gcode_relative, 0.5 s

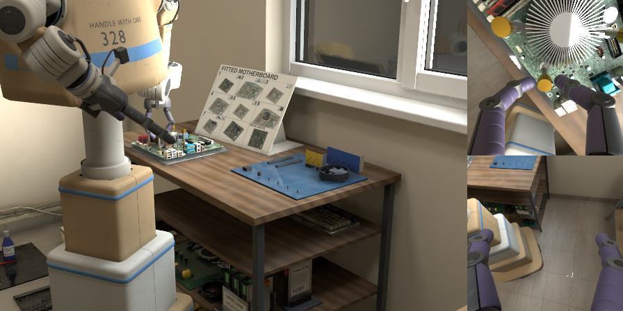R 323 -312 369, 19 74 -65, 93 -35 -12, 126, tips 0 -74 146, 0 74 147. L -175 552 79, 0 1 -100, 86 52 0, 23, tips 0 20 147, 0 -20 147. Base. Camera 921 -1224 651, -39 87 -30, 91 41 -1

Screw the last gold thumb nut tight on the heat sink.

T2 G91 G1 X0.0 Y-1.1 Z0.2 A-0.1 B-0.2 C58.3 S23.2
